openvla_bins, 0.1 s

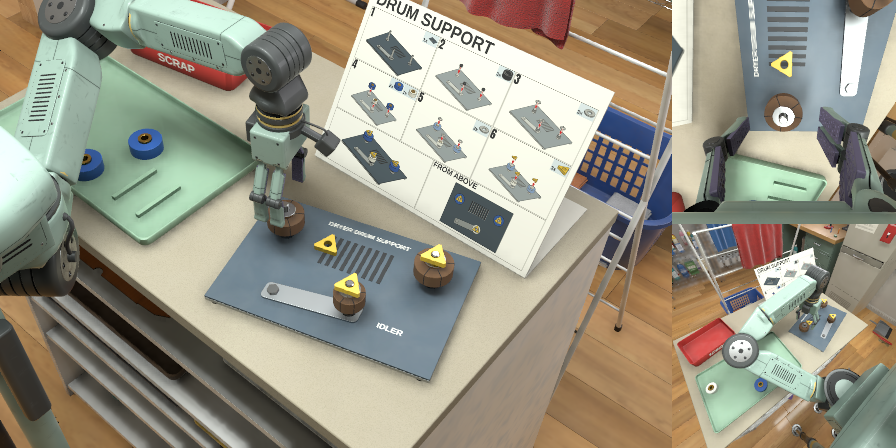R -77 -44 1249, 0 68 73, -41 67 -63, 85. Base. Camera 980, 0 -68 -73

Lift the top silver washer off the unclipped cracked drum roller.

128 130 131 128 128 128 97 128 128 128
